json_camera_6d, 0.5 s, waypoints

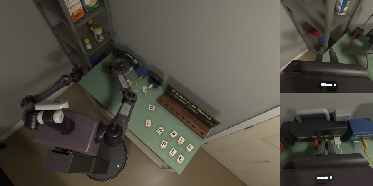R -114 -242 1544, 50 -25 83, 75 60 -27, 10. L -472 -224 1438, 1 -50 87, 100 3 1, 21. Base. Camera 1389, 2 -41 -91
{"right": {"position": [-0.114, -0.242, 1.544], "rotation": [0.433, -0.758, -0.488, 0.752, 0.602, -0.267], "gripper": 0.010}, "left": {"position": [-0.472, -0.224, 1.438], "rotation": [0.030, -0.866, -0.499, 1.000, 0.030, 0.009], "gripper": 0.021}, "base": [0.000, 0.000, 0.000]}

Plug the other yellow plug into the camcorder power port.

{"right": {"position": [-0.101, -0.256, 1.549], "rotation": [0.430, -0.749, -0.504, 0.753, 0.606, -0.259], "gripper": 0.000}, "left": {"position": [-0.471, -0.225, 1.440], "rotation": [0.032, -0.867, -0.497, 0.999, 0.031, 0.010], "gripper": 0.021}, "base": [0.000, 0.000, 0.000]}
